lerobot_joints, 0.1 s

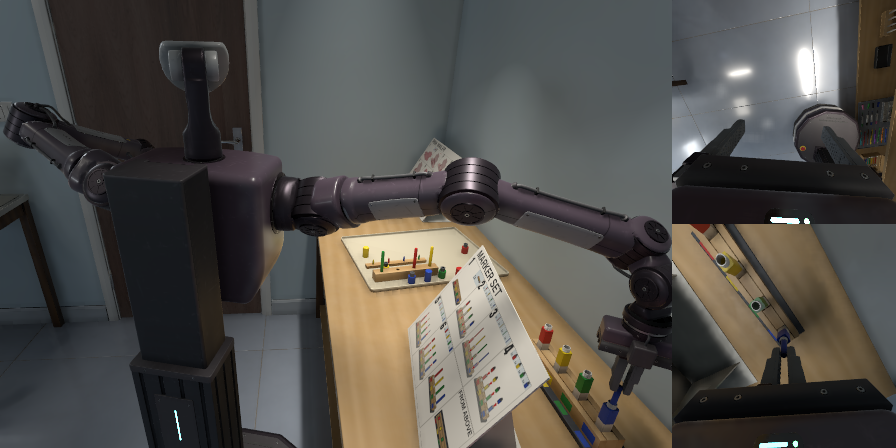R joints 43 117 -102 44 -60 53 -134, -55 -808 153, 0 0 -100, -28 -96 0, 9. L joints -35 116 18 114 -64 12 128, 404 380 94, 0 0 -100, 0 -100 0, 110. Torso joints 670. Base. Camera -693 -390 706, 90 15 -41, 17 -98 2
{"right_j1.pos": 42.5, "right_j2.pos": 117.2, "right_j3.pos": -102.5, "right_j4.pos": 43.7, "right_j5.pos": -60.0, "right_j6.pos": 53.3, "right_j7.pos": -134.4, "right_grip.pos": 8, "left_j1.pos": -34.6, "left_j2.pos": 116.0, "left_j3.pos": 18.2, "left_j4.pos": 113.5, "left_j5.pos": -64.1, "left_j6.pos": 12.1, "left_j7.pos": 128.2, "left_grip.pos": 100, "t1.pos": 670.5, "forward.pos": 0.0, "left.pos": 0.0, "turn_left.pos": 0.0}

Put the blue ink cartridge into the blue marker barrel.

{"right_j1.pos": 46.5, "right_j2.pos": 116.4, "right_j3.pos": -105.6, "right_j4.pos": 44.2, "right_j5.pos": -58.0, "right_j6.pos": 51.0, "right_j7.pos": -132.9, "right_grip.pos": 0, "left_j1.pos": -34.6, "left_j2.pos": 116.0, "left_j3.pos": 18.2, "left_j4.pos": 113.5, "left_j5.pos": -64.1, "left_j6.pos": 12.1, "left_j7.pos": 128.1, "left_grip.pos": 100, "t1.pos": 670.5, "forward.pos": 0.0, "left.pos": 0.0, "turn_left.pos": 0.0}
